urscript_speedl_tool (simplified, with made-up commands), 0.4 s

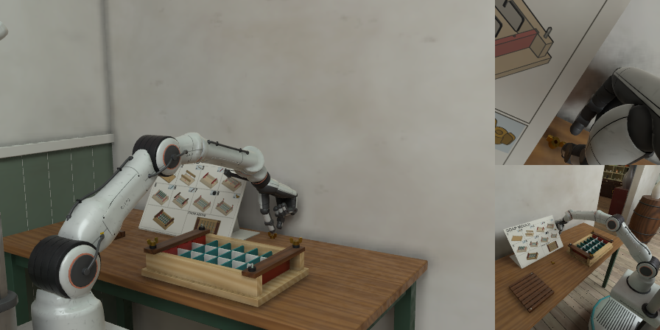R 90 510 1812, 7 100 6, 69 -9 72, 5, tips 22 47 176, 22 85 178, 9 62 106, -14 57 93, -30 56 85. Base. Camera 558, 0 16 99, 100 2 0

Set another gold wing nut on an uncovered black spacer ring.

speedl(in_tool([0.003, -0.003, 0.037, 0.00, 0.00, 0.00]), a=5)
rq_move(246)
set_thumb([0.000, 0.000, 0.000])
set_index([0.000, 0.000, 0.000])
set_middle([0.000, 0.000, 0.000])
set_ring([0.000, 0.000, 0.000])
set_little([0.000, 0.000, 0.000])
set_base([0.000, 0.000, 0.000])
